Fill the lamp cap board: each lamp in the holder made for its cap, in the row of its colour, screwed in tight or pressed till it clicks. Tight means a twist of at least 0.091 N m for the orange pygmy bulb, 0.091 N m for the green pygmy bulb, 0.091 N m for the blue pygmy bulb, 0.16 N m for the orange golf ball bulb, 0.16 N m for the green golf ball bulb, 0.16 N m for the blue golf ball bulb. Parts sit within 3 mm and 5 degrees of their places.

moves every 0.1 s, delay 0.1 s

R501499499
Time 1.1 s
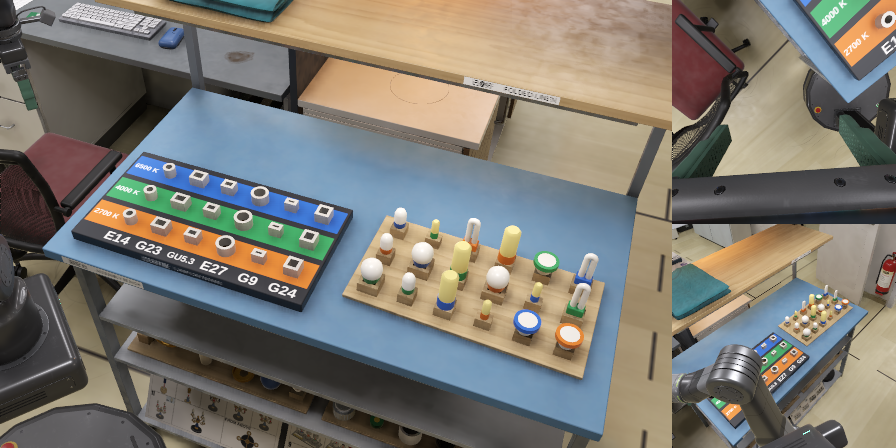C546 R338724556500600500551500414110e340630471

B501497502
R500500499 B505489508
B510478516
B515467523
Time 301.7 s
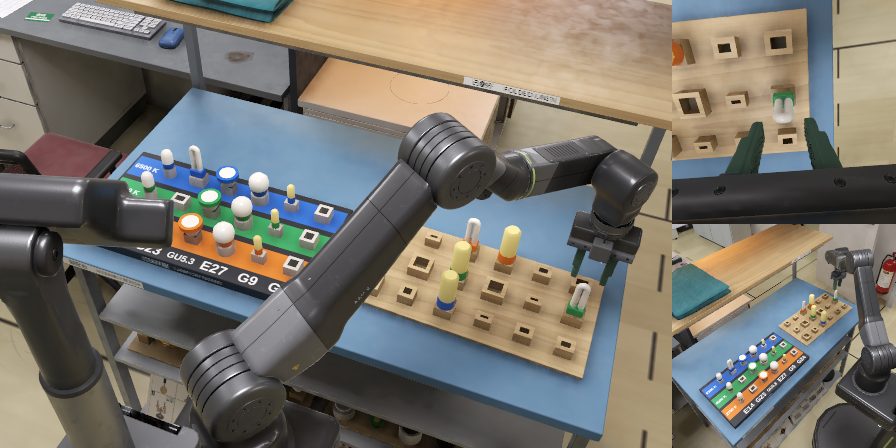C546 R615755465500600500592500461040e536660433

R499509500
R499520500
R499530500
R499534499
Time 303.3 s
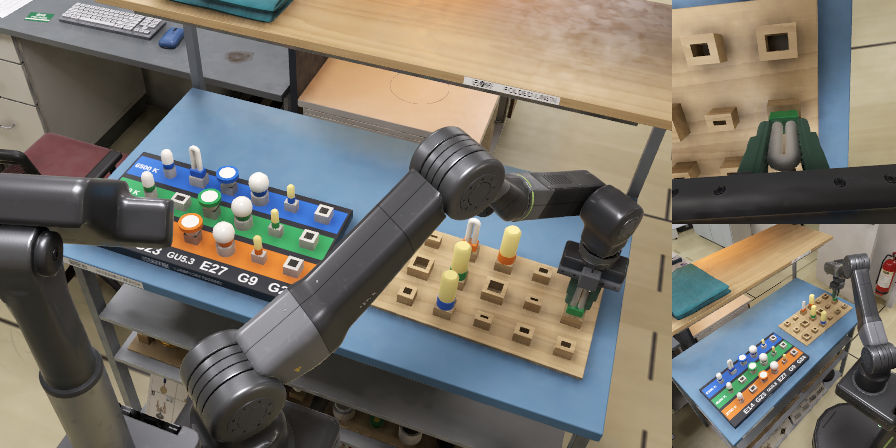C546 R616773466500600500592501461026e540668436

R498464499
R496455500
R485452505
R471454511499499500500
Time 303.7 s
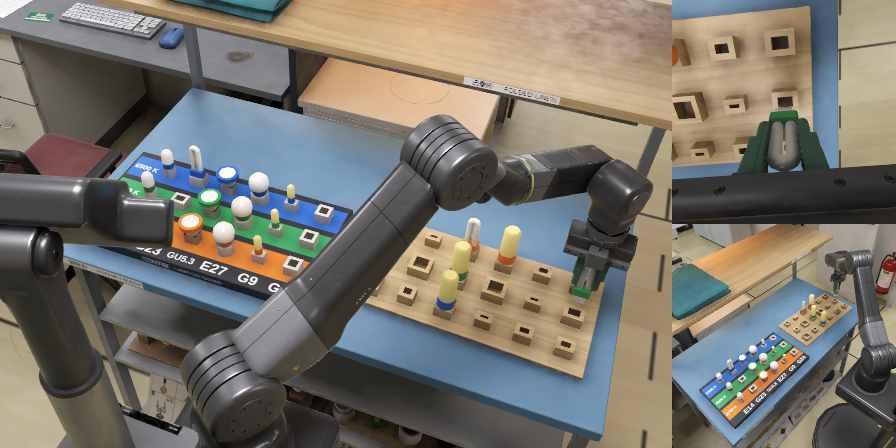C546 R613755466500600501592500461025e534659433

R455465516
R446477519
R441485521
R440490521
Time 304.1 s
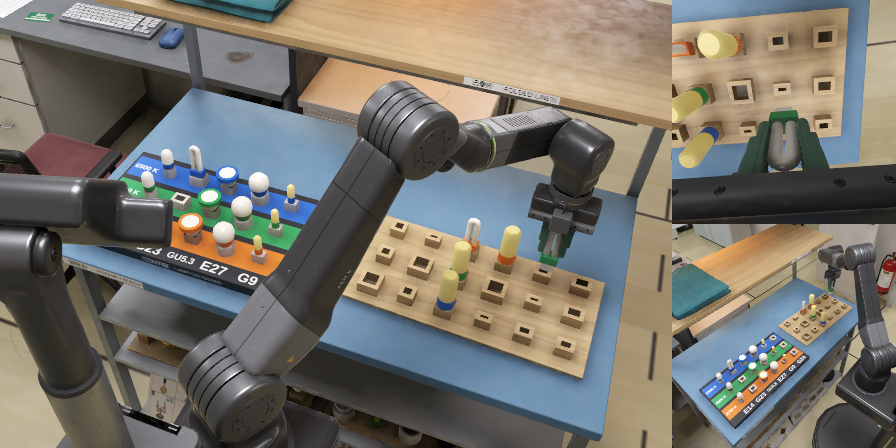C546 R595744473500600500592500462025e522648433

R440494521
R440497522
R439499522
R439499521
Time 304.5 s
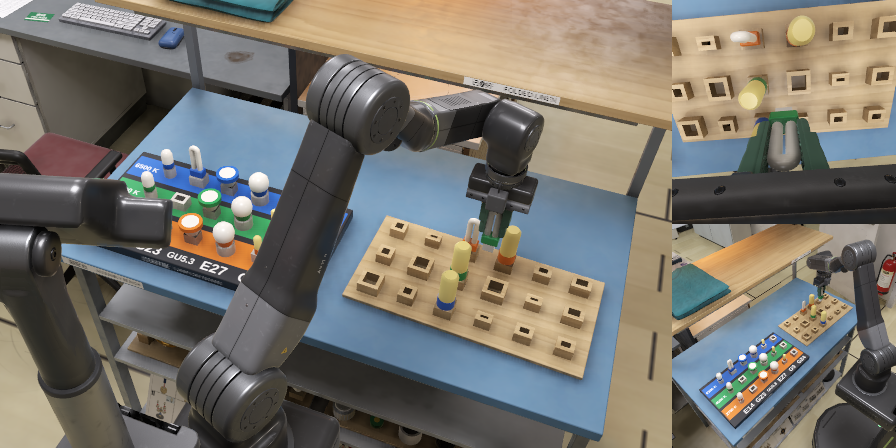C546 R568743482500600500592500462025e506638433

R439499521501499500500
R440499522
R440499522
R440499522
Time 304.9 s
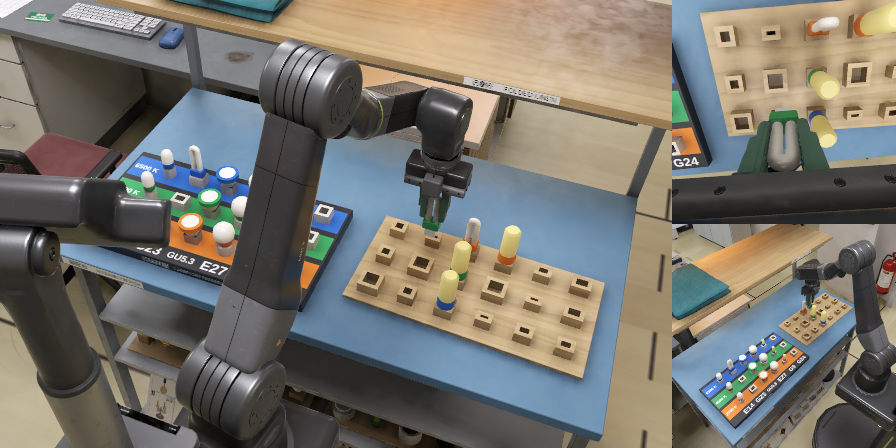C546 R542742491501600500593499463025e492633433

R440499521
R440499521500499501500
R440499522
R440499522
